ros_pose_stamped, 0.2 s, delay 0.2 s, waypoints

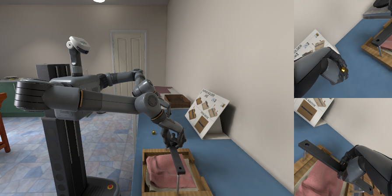R 653 -255 158, 2 1 -100, 98 22 2, 20, tips 16 26 123, 25 63 125, 6 63 124, -14 43 56. L 592 15 165, 0 0 -100, -100 -6 0, 13, tips 16 -31 123, 25 -60 124, 6 -60 124, -13 -55 121. Base. Camera 646 -807 502, -18 95 -25, 98 18 0
right_pose: {position: {x: 0.6534, y: -0.2553, z: 0.1582}, orientation: {x: 0.626, y: 0.780, z: 0.008, w: 0.006}}
right_gripper: {position: 0.0202}
right_thumb: {thumb_x: 0.0156, thumb_y: 0.0265, thumb_z: 0.1231}
right_index: {index_x: 0.0250, index_y: 0.0630, index_z: 0.1246}
right_middle: {middle_x: 0.0056, middle_y: 0.0633, middle_z: 0.1243}
right_ring: {ring_x: -0.0136, ring_y: 0.0432, ring_z: 0.0562}
left_pose: {position: {x: 0.5921, y: 0.0153, z: 0.1647}, orientation: {x: 0.728, y: -0.686, z: 0.001, w: 0.001}}
left_gripper: {position: 0.0126}
left_thumb: {thumb_x: 0.0165, thumb_y: -0.0311, thumb_z: 0.1228}
left_index: {index_x: 0.0247, index_y: -0.0603, index_z: 0.1241}
left_middle: {middle_x: 0.0056, middle_y: -0.0603, middle_z: 0.1243}
left_ring: {ring_x: -0.0133, ring_y: -0.0551, ring_z: 0.1214}
base: {forward: 0.0000, left: 0.0000, turn_left: 0.000}

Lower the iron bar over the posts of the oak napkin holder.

right_pose: {position: {x: 0.6520, y: -0.2555, z: 0.1453}, orientation: {x: 0.628, y: 0.778, z: 0.008, w: 0.006}}
right_gripper: {position: 0.0062}
right_thumb: {thumb_x: 0.0188, thumb_y: 0.0523, thumb_z: 0.1142}
right_index: {index_x: 0.0240, index_y: 0.0503, index_z: 0.1204}
right_middle: {middle_x: 0.0056, middle_y: 0.0517, middle_z: 0.1191}
right_ring: {ring_x: -0.0134, ring_y: 0.0423, ring_z: 0.0562}
left_pose: {position: {x: 0.5921, y: 0.0157, z: 0.1650}, orientation: {x: 0.728, y: -0.686, z: 0.001, w: 0.000}}
left_gripper: {position: 0.0011}
left_thumb: {thumb_x: 0.0192, thumb_y: -0.0510, thumb_z: 0.1159}
left_index: {index_x: 0.0237, index_y: -0.0496, index_z: 0.1202}
left_middle: {middle_x: 0.0056, middle_y: -0.0515, middle_z: 0.1205}
left_ring: {ring_x: -0.0135, ring_y: -0.0550, ring_z: 0.1214}
base: {forward: 0.0003, left: 0.0000, turn_left: 0.000}
